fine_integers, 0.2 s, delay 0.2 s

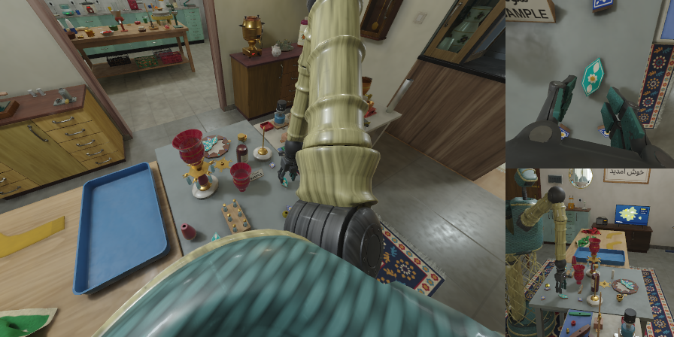R 349 -606 76, -1 0 -100, -55 -84 0, 55. Base. Head -48 49. Camera 103 -59 817, 44 -48 -76, -74 -67 0
34899,-60642,7553,30090,-8973,-88,5507,0,0,0,-8316,8627

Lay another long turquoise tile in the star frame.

34906,-60700,4537,30113,-8925,-50,5506,-4,0,-6,-8314,8626
